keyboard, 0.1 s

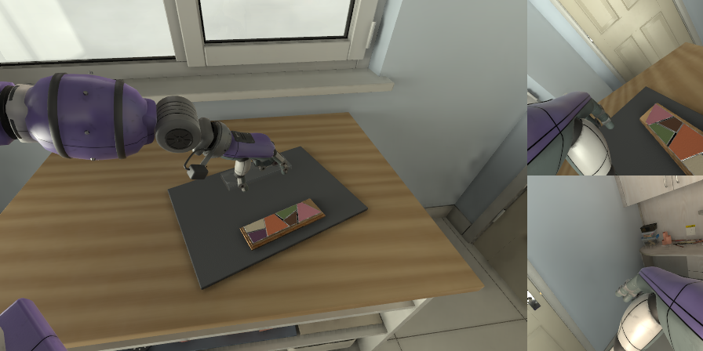R 472 16 -123, 67 60 43, 54 0 -84, 96, tips 15 -12 123, 21 106 124, 4 106 125, -13 107 122. L 3 371 402, 20 97 16, -91 24 -33, 54, tips 15 1 124, 15 -93 125, 6 -44 74, -10 -40 66. Base. Head 35 42. Camera 452, 0 67 74, 100 0 0

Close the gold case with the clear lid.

L> a2 w7 k2 q7 l2
